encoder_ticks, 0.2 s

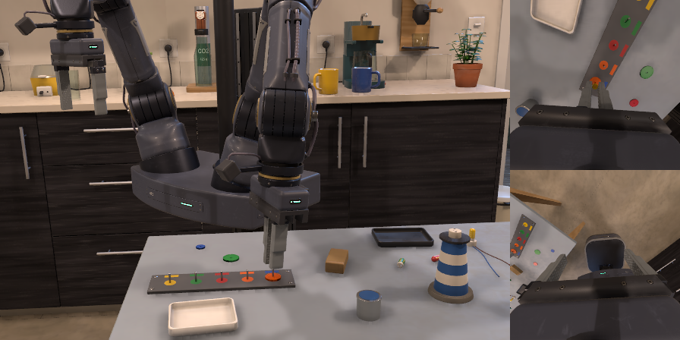R joints -46 42 -2 64 -13 89 46, 436 89 253, 0 0 -100, 0 -100 0, 110. L joints 31 20 -13 99 -7 46 -64, 373 494 39, 8 -4 -100, -42 -91 0, 11. Torso joints 402. Camera 943 979 374, -72 -65 -25, -67 74 -2
1529,2524,2026,2774,1900,3056,2570,110,2400,2281,1897,3171,1966,2566,1319,11,402

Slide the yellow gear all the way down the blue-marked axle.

1530,2524,2026,2774,1900,3056,2570,110,2451,2269,1926,3186,2031,2539,1246,0,402
